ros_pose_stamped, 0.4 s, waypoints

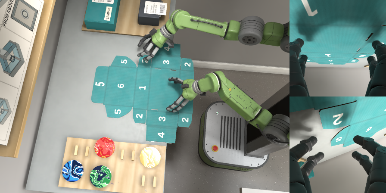R 683 -170 62, 64 36 -68, -14 92 36, 70, tips 19 -47 147, 18 38 147, -18 38 147, -18 -38 147. L 509 31 42, 63 3 -77, -5 100 0, 126, tips 18 75 146, 18 -74 147, -18 -74 147, -18 74 147. Base. Camera 572 504 1287, 5 -34 -94, -99 -14 0
right_pose: {position: {x: 0.6828, y: -0.1699, z: 0.0621}, orientation: {x: 0.000, y: 0.917, z: 0.196, w: 0.347}}
right_gripper: {position: 0.0697}
right_thumb: {thumb_x: 0.0187, thumb_y: -0.0473, thumb_z: 0.1470}
right_index: {index_x: 0.0184, index_y: 0.0383, index_z: 0.1467}
right_middle: {middle_x: -0.0184, middle_y: 0.0383, middle_z: 0.1467}
right_ring: {ring_x: -0.0184, ring_y: -0.0383, ring_z: 0.1467}
left_pose: {position: {x: 0.5094, y: 0.0310, z: 0.0416}, orientation: {x: -0.021, y: 0.942, z: 0.010, w: 0.335}}
left_gripper: {position: 0.1261}
left_thumb: {thumb_x: 0.0182, thumb_y: 0.0745, thumb_z: 0.1464}
left_index: {index_x: 0.0184, index_y: -0.0741, index_z: 0.1465}
left_middle: {middle_x: -0.0184, middle_y: -0.0741, middle_z: 0.1465}
left_ring: {ring_x: -0.0184, ring_y: 0.0740, ring_z: 0.1466}
base: {forward: 0.0000, left: 0.0000, turn_left: 0.000}

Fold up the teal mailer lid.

right_pose: {position: {x: 0.7045, y: -0.1761, z: 0.0701}, orientation: {x: 0.023, y: 0.913, z: 0.278, w: 0.296}}
right_gripper: {position: 0.0542}
right_thumb: {thumb_x: 0.0187, thumb_y: -0.0397, thumb_z: 0.1460}
right_index: {index_x: 0.0184, index_y: 0.0310, index_z: 0.1458}
right_middle: {middle_x: -0.0184, middle_y: 0.0310, middle_z: 0.1458}
right_ring: {ring_x: -0.0184, ring_y: -0.0310, ring_z: 0.1458}
left_pose: {position: {x: 0.4990, y: 0.0272, z: 0.0164}, orientation: {x: -0.021, y: 0.945, z: 0.009, w: 0.327}}
left_ring: {ring_x: -0.0184, ring_y: 0.0741, ring_z: 0.1465}
